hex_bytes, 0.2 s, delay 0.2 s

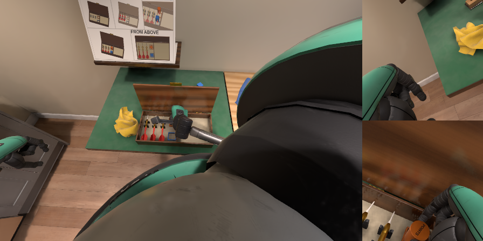R -44 574 348, -26 95 18, 9 -16 98, 16, tips 15 24 124, 15 65 125, 7 45 63, -10 42 56, -22 41 51. L -459 434 116, 0 100 0, 9 0 -100, 17, tips 15 -24 125, 15 -69 125, 6 -43 74, -10 -41 66, -22 -39 59. Base. Head -35 59. Camera 636, 0 86 50, 100 0 0

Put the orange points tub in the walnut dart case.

7F27FA828800800800FDE800800800800800800800800800800800800800800800800800800800800800D32800800800800800800800800800800800800800800800800800800800800
